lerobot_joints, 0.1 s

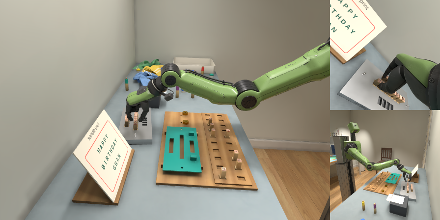R joints 51 16 58 -67 -3, 734 -363 70, 8 -23 -97, 98 -17 11, 10, tips 15 29 124, 15 63 126, 6 44 64, -10 42 57. Torso joints 616. Base. Camera 813 438 482, -21 -88 -42, -97 22 3
{"j1.pos": 51.3, "j2.pos": 16.5, "j3.pos": 58.4, "j4.pos": -66.7, "j5.pos": -2.7, "grip.pos": 10, "thumb_x.pos": 15.3, "thumb_y.pos": 28.6, "thumb_z.pos": 124.2, "index_x.pos": 15.2, "index_y.pos": 62.6, "index_z.pos": 125.7, "middle_x.pos": 6.4, "middle_y.pos": 44.3, "middle_z.pos": 63.9, "ring_x.pos": -9.8, "ring_y.pos": 42.1, "ring_z.pos": 56.7, "t1.pos": 616.2, "forward.pos": 0.0, "left.pos": 0.0, "turn_left.pos": 0.0}

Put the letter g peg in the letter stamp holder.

{"j1.pos": 51.2, "j2.pos": 17.6, "j3.pos": 66.1, "j4.pos": -75.2, "j5.pos": -1.8, "grip.pos": 12, "thumb_x.pos": 14.6, "thumb_y.pos": 28.3, "thumb_z.pos": 124.1, "index_x.pos": 14.8, "index_y.pos": 66.4, "index_z.pos": 125.0, "middle_x.pos": 6.4, "middle_y.pos": 43.3, "middle_z.pos": 70.9, "ring_x.pos": -9.8, "ring_y.pos": 40.1, "ring_z.pos": 62.7, "t1.pos": 616.2, "forward.pos": 0.2, "left.pos": 0.0, "turn_left.pos": 0.0}
